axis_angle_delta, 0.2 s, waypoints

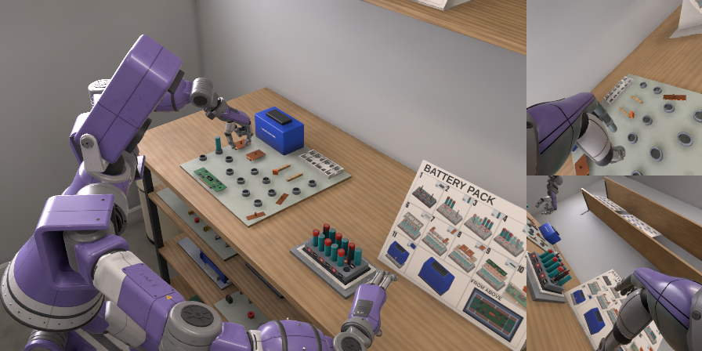R 656 -246 152, 56 48 -67, 21 71 68, 96, tips 15 -12 123, 21 106 124, 4 106 125, -13 107 122. L 383 490 135, 0 0 -100, -97 -25 0, 15, tips 15 -25 124, 15 -68 126, 6 -43 74, -10 -40 66. Base. Camera 367 -1087 1105, 4 82 -57, 100 -8 -3

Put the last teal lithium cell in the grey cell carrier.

right position: 0.0 0.0 -0.1; thumb: 0.0 0.0 0.0; index: 0.0 0.0 0.0; middle: 0.0 0.0 0.0; ring: 0.0 0.0 0.0
left position: -2.5 5.1 -0.2; rotation: 0.00 0.00 -1.00 5.5; gripper: 1.5; thumb: 0.0 0.0 0.0; index: 0.0 0.0 -0.1; middle: 0.0 0.0 0.0; ring: 0.0 0.0 0.0
base: 0.0 0.0 0.0
